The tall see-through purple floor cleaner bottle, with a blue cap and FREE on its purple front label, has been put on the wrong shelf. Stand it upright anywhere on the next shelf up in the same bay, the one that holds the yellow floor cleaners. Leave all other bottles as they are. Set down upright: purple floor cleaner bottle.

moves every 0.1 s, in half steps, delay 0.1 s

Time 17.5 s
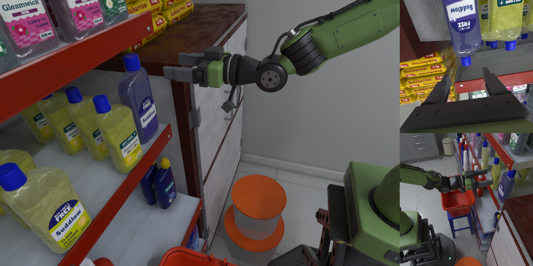C538 R479556391406500535465500406074e585519353

done
